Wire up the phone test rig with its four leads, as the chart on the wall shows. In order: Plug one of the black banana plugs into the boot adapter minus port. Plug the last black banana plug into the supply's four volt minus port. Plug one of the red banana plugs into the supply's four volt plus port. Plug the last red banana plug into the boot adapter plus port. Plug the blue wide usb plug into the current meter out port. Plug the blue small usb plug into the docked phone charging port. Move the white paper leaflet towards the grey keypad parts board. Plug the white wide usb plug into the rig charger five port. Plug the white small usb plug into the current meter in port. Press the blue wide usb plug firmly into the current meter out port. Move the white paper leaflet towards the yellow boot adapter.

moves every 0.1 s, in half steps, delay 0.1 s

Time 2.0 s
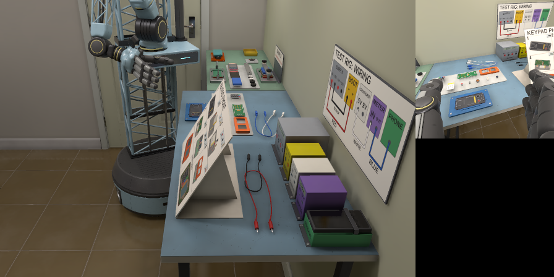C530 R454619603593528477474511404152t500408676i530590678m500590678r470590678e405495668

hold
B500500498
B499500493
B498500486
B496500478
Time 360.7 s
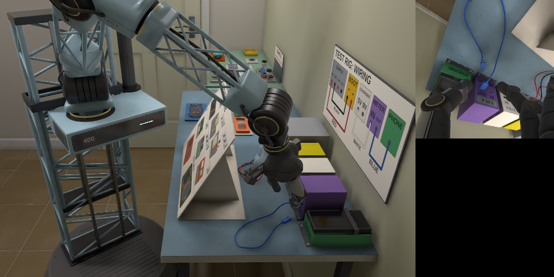C530 R551646431526594523449493586048t500463682i530620661m500534683r470624657e437519436

Rt500474493m500525494
Rt500485495
Rt500491497
Rt500496498m500499500
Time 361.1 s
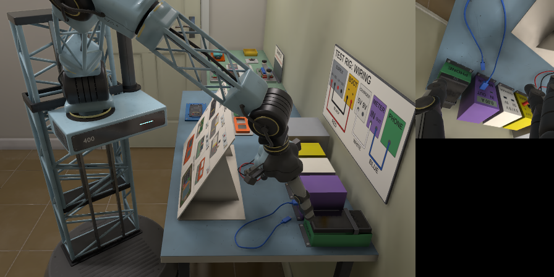C530 R551646431526594523449493586152t500413678i530620661m500589679r470624657e437519436

R500502500t500502499m500495500
Rt500507499m500492500
R500504500t500509499m500490499
R500504502t500510499m500490499
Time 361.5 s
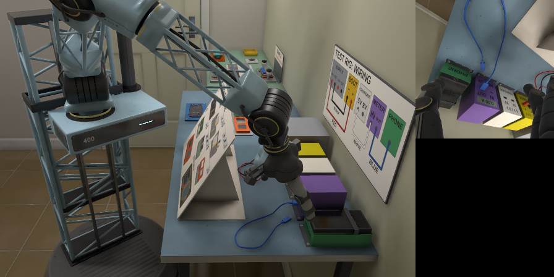C530 R551646431526594523449493586148t500413677i530620661m500585679r470624657e437519436

R500504502500498500500t500509499m500490499
R500504500t500507500m500490500
R502504500t500506500m500490500
R500504500t500506500m500489500
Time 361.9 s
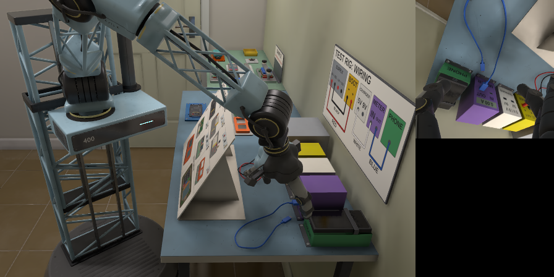C530 R551647431526594523449493586127t500423676i530620661m500573678r470624657e437519436

R502504502t500507500m500488500
R500504500500498500500t500508499m500488500
R500504500t500508499m500488500
R500504500t500508499m500489500
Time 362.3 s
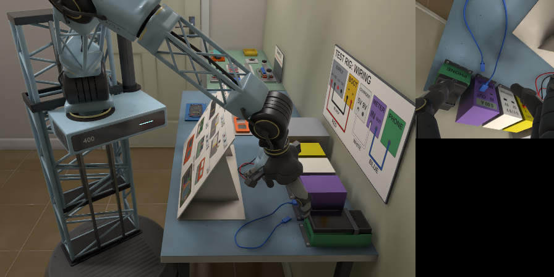C530 R551648431526594524448493585104t500431676i530620661m500558678r470624657e438520435

R500504502t500508500m500488495
R502504502t500509500m500488490
R500504500502498500500t500510500m500489486
R500504500t500510500m500490487
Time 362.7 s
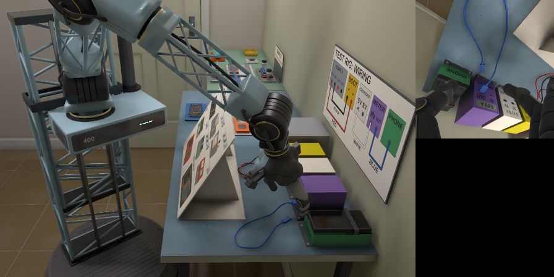C530 R551649431526594524448493585080t500440676i530620661m500543673r470624657e438521435

R500504500t500510499m500490491
R502504502t500510494m500490496
R500504502t500511489m500490499
R500504500t500511485m500490500
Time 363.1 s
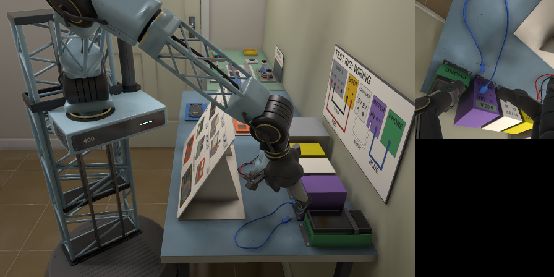C530 R551649431526593525447492584056t500451674i530620661m500530660r470624657e438522434

R500504500500498498500t500510487m500495500
Rt500510492m500495500
R500504500t500508497m500496500
R500504500t500507500
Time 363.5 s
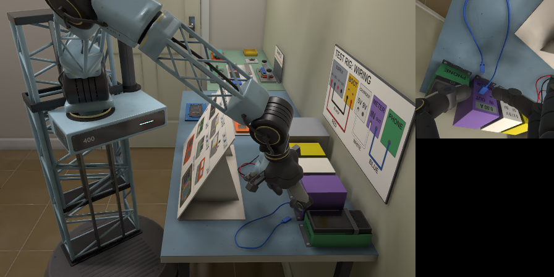C530 R551650431526593525446493584035t500464660i530620661m500522660r470624657e438522433

Rt500505500
R500504500t500506500
R500504500500498500500t500505500
R502504502t500505500
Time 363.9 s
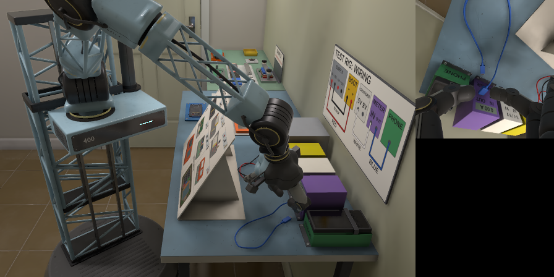C530 R551651431526593525446493584023t500472658i530620661m500518660r470624657e438523433

R502504500t500505500
R500504502t500500499m500499499
R500504500t500502499i500503497m500496498r500497502
R500504500502498500500t500501500i500505495m500499500r500500499
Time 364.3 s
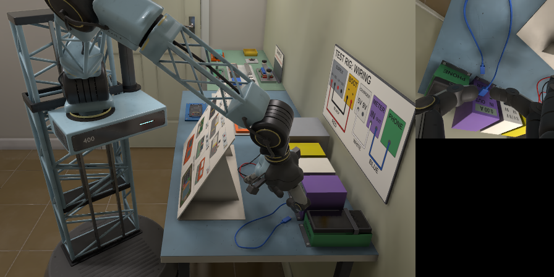C530 R552652431526593525445493583018t500477658i530620661m500518660r470624657e439523433

R500504500t500501500i500505495r500501499
R500504500t500503499i500504497m500498499r500499501
R500504502t500502500i500505496m500501500r500501499
hold
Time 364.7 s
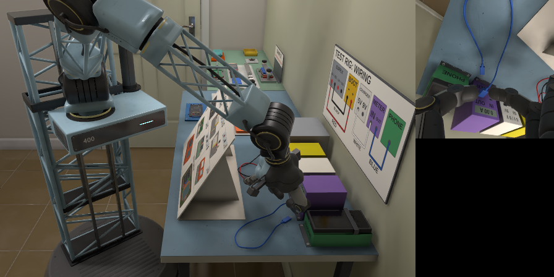C530 R552653431526593526445492583015t500478658i530619662m500517660r470624657e439525432

R500504500500498500500i500503497m500502501
R500504500
R502504500i500502498r500501500
R502504500i500504496
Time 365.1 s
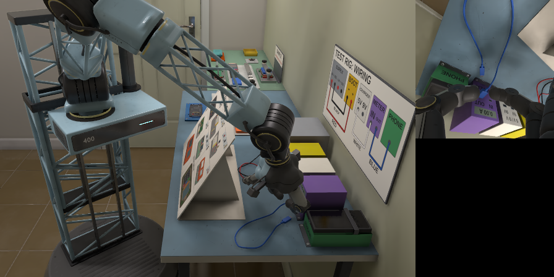C530 R552654432525593527444492582015t500479658i530622659m500517660r470624657e439525431

R502508500500498500500
R500514500500498498500
R500518502500498498500
R500518502500498498500
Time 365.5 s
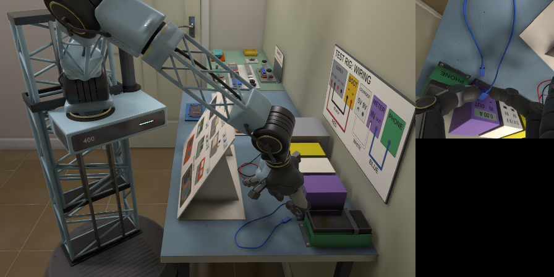C530 R552655432525593527443492582015t500479658i530622660m500518660r470625657e440526431

R502518502
R502518500500498500500
R500516500500496500500
R500516502
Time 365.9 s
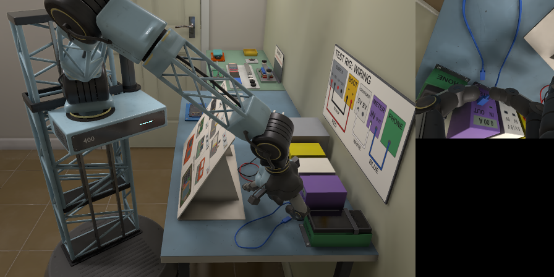C530 R552659432526593527442492581015t500479658i530622660m500518660r470625657e441529429

R502516500
R502518502500498500500
R502518500500498498500
R500516500502498498500
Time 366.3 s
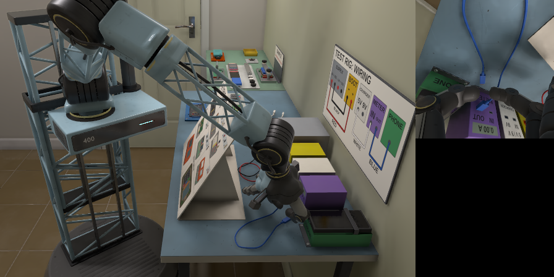C530 R553663432525593528441492580015t500479658i530622660m500518660r470625657e442531428

hold
R500504500500498500500
hold
hold
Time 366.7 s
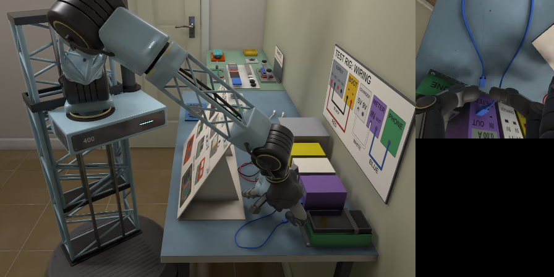C530 R553665432526592529440492579015t500479658i530622660m500518660r470625657e442533426

hold
R500512500
R500522498
R500528498
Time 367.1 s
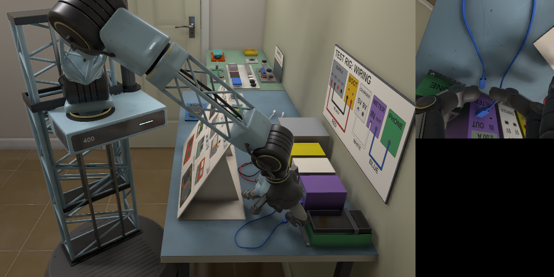C530 R553666432526592529439492579015t500479658i530622660m500518660r470625657e442534426

R498522498
R498518500
R500514500
hold
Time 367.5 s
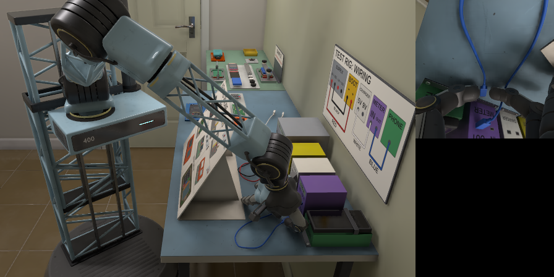C530 R553671432525592529439492579015t500479658i530622660m500518660r470625657e444537425

hold
R500500500500498500500
hold
R500500500
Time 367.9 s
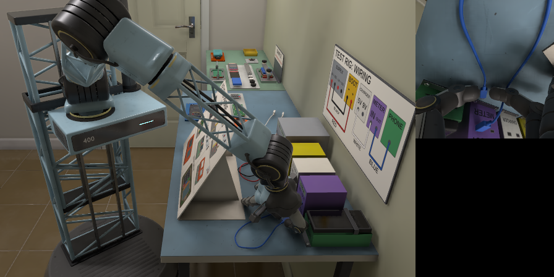C530 R553671432525592529439492579015t500479658i530622660m500518660r470625657e444537424

Ri500503497
R500498502
Rt500504500m500497500
Rt500505500m500495500
Rt500505500
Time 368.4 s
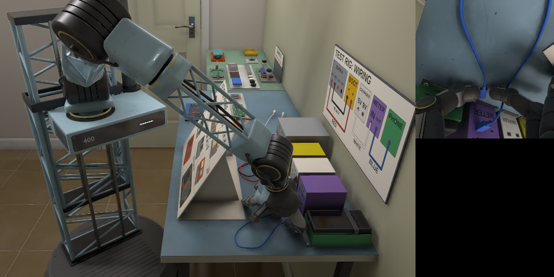C530 R553671432525592529439492578014t500480658i530621660m500517660r470625657e444537424

Rt500504500m500495500
Rt500504500m500495500
Rt500500499i500503497m500498499
Rt500503498i500500499m500494497r500496503
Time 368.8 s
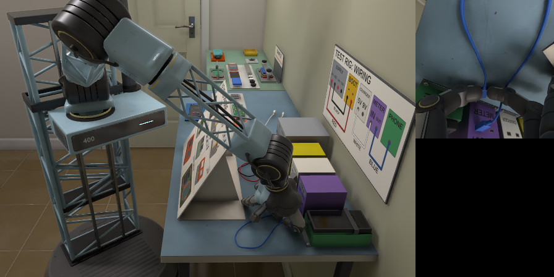C530 R553671432525592529439492578006t500484658i530621660m500513661r470625657e444537424

Ri500496503r500492507
Ri500495504m500494497r500492507
Ri500496503r500492506
Ri500496503r500493505
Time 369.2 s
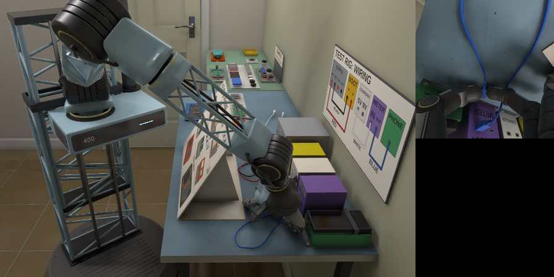C530 R553671432525592529439492578006t500484658i530616664m500513660r470619662e444537424

hold
Rr500493505
Ri500497502r500493505
hold
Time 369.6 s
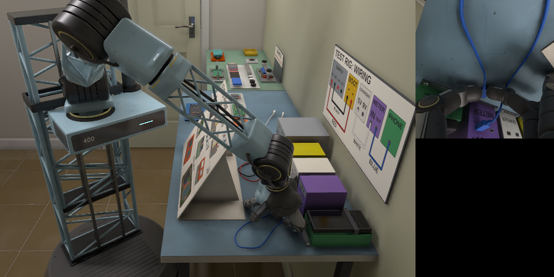C530 R553671432525592530439491578006t500484658i530614666m500513660r470612667e444537424

Ri500497502r500498501
hold
R502500500t500504498m500493497
R500492500t500507496m500489494r500499500
R498482500i500497502m500488493r500496502
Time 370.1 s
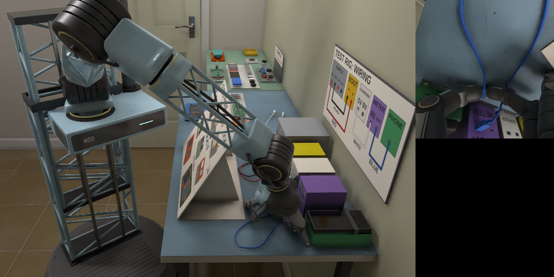C530 R553671432524592530439491578006t500484658i530613667m500513660r470606671e444537424

R498476498498502498500t500508495i500498502r500495503
R498474496498506498500m500487493r500494503
R497478490498514500500i500501499r500495503
R498482486498520500500
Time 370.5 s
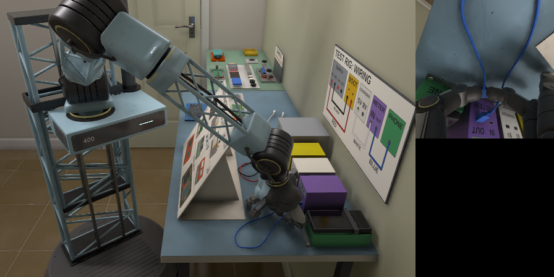C530 R553667432526592529440492580005t500484658i530608670m500512660r470602673e442534426

R498486484498524500500i500498501r500496501
R500488482498524498500i500496502r500498500e501470524
R500488482498526498500e501470524
R498490482498526498500i500495502r500498501
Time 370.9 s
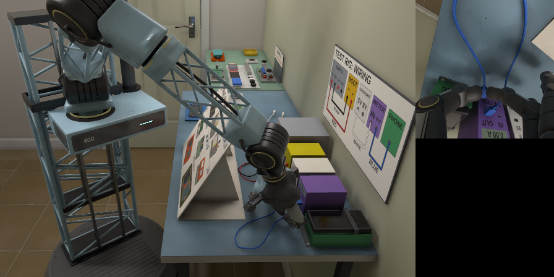C530 R552664429530592523453493588005t500484658i530606671m500512661r470596676e442529429

R498490482498526498500i500495502
R498490482498526498500i500495503
R500488482498524498500i500494503
R500490482500524498500
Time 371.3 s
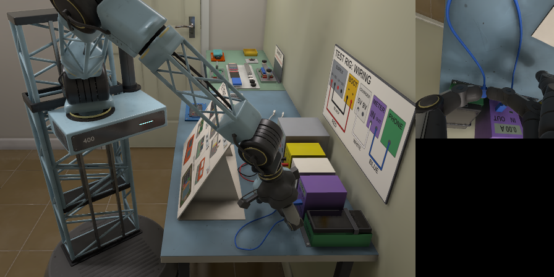C530 R552662425535592516470495595005t500484658i530600674m500512661r470595676e441524434

R504490482502524498500
R508494483502524498500
R514496486502520498500
R520498488504514500500
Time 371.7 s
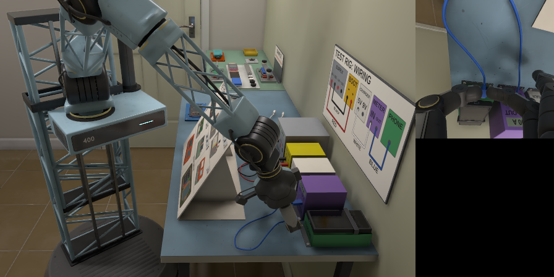C530 R553660421538592511486494599005t500484658i530595676m500512661r470594676e442521437

R515498492502508500500
hold
hold
hold
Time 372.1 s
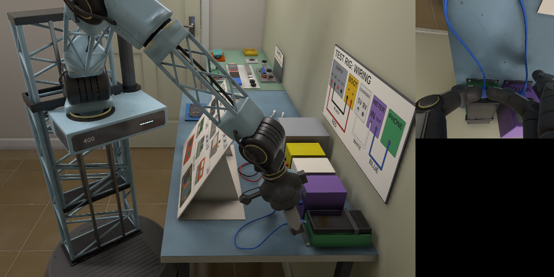C530 R556660419539591510493492599005t500484658i530595676m500512661r470594676e444521438

hold
R502500502t500509495i500499500m500486492
R506498503498498502500
R508498503
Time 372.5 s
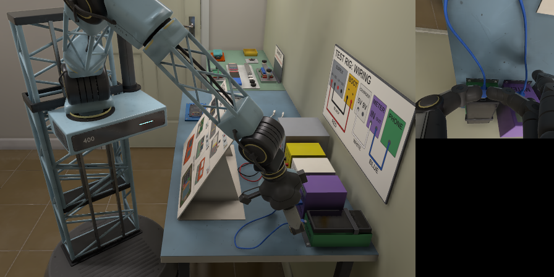C530 R556660419539591510493493599005t500484658i530595676m500512661r470594676e444521438

R508498501
hold
hold
hold
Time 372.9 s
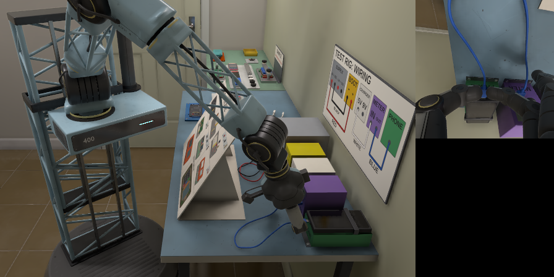C530 R557660419539592509492493599005t500484659i530594676m500512661r470594676e446521438

R502500502t500510494m500485491
Rm500484491
R504502500
hold
hold
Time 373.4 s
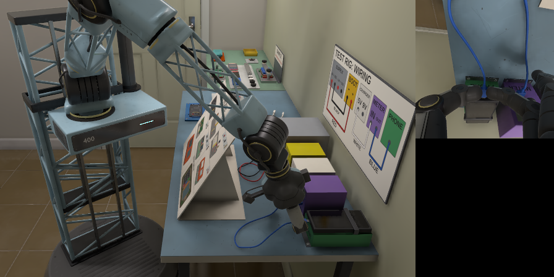C530 R558660420539592509492494599005t500484659i530594676m500512661r470594676e446521439

R502500500
hold
R504500500
hold
hold
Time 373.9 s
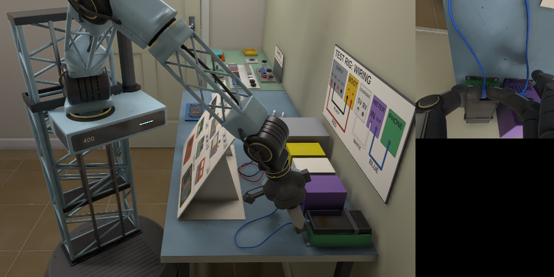C530 R558660420539592509492493599005t500484659i530594676m500512661r470594676e447521438

hold
hold
R502500498
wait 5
R500500498498500500500
R498500498498498500500
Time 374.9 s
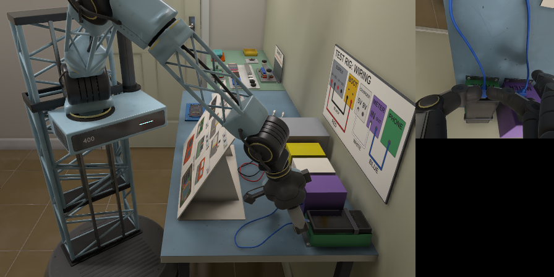C530 R558660419539592509492494599005t500484659i530594676m500512661r470594676e447521438

hold
hold
hold
hold
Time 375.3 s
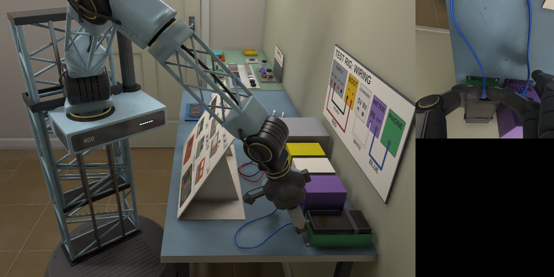C530 R558660419539592509491494599005t500484659i530594676m500512661r470594676e446521438

R502500500500502500500
hold
R504500500
hold
R504500500
R504500500
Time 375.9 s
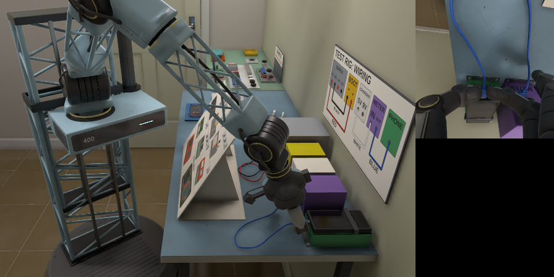C530 R558660419539592508492494599005t500484659i530594676m500512661r470594676e447521439

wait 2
R500500500
R498500500
hold
R498502500
R500502500
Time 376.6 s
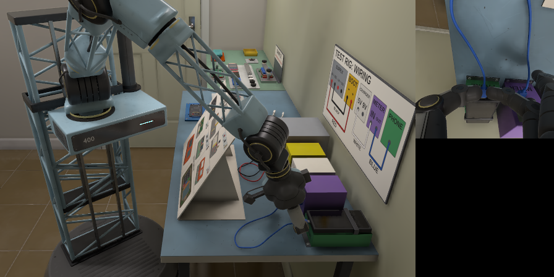C530 R558660419539592508492494599005t500484659i530594676m500512661r470594676e447521439

hold
R502500500
R504500500
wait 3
R504500500498500500500
R504498500496500500500
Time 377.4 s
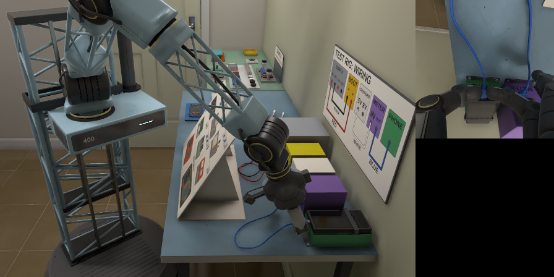C530 R558660419539592508492494599005t500484659i530594676m500512661r470594676e447521438

R504498500494500499500
R504498500494500501500
R504500502494500501500
R504498502494500499500
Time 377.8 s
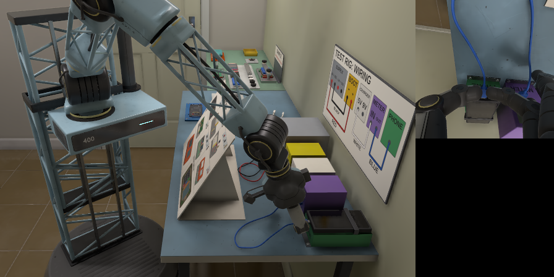C530 R558660419539592506491497600005t500484659i530594676m500512661r470594676e448520440

R504500500494502499500
hold
hold
R504500500500500500500
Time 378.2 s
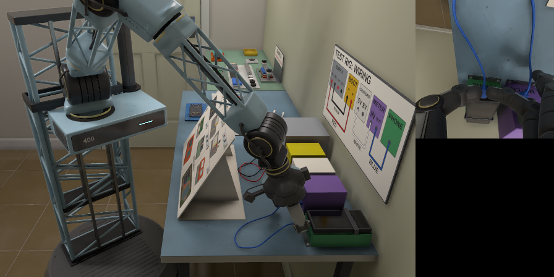C530 R558660419539592503492501600005t500484659i530594676m500512661r470595676e449518443

hold
hold
R502500500500500496500
R502500500503500492500
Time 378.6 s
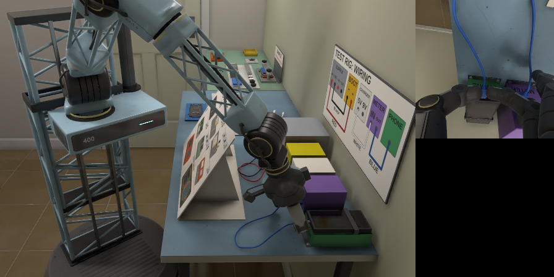C530 R558660419539592503492500600005t500484659i530594676m500512661r470595676e449518443

R502500500503500490500
R502500500503500490500
R502498500503500488500
R502498500505500489500
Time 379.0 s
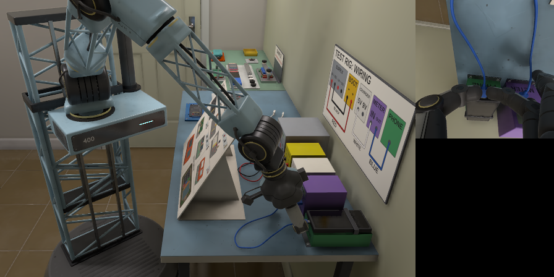C530 R558660419543590504491499600005t500484659i530594676m500512661r470595676e445520439

R502498500503500488500
R502500500503500490500
R502500500501500492500
hold
